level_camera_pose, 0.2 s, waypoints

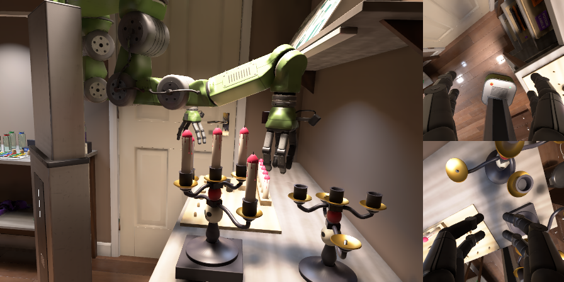R 182 181 731, 0 100 -1, -51 0 -86, 32, tips 18 -24 147, 18 24 147, -18 24 147, -18 -24 147. L -94 251 1480, 0 100 0, 77 0 -64, 126, tips 18 74 147, 18 -74 147, -18 -74 147, -18 74 147. Base. Camera 1217, 1 17 99, 100 -4 0
R545545433500600499449500414032t500500500i500500500m500500500r500500500 L477563620500600500577500436126t500500500i500500500m500500500r500500500 B500500500

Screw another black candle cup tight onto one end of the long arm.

R543548449500600500478500403036t500498500i500502500m500502500r500498500
